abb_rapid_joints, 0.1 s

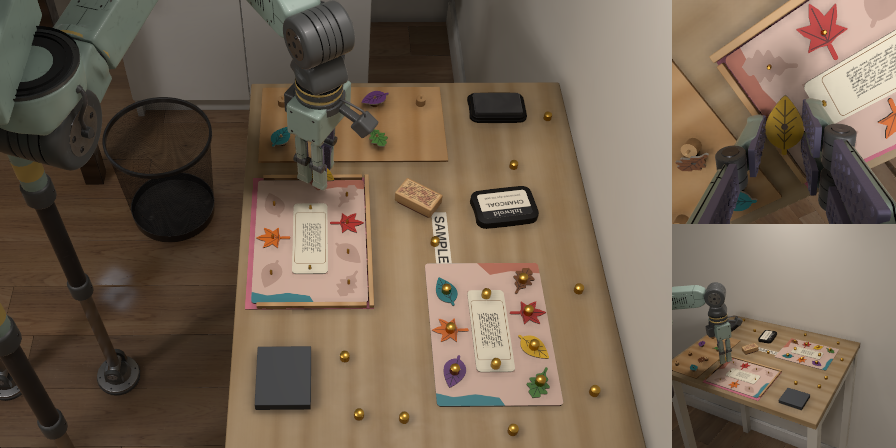R joints -72 105 76 128 70 92 -27, 584 32 57, -1 1 -100, -52 -85 0, 27. Torso joints 568. Base. Camera 602 -820 1016, 0 61 -79, 100 0 0
MoveAbsJ [-71.7,104.9,76.4,127.7,69.8,92.0,-26.5], vmax, fine, tool0;
g_MoveTo 26.7;
Set_torso [567.7];
Set_base [0.0,0.0,0.0];

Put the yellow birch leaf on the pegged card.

MoveAbsJ [-61.0,105.9,78.1,124.3,70.3,90.5,-26.6], vmax, fine, tool0;
g_MoveTo 22.2;
Set_base [-0.2,0.0,0.0];
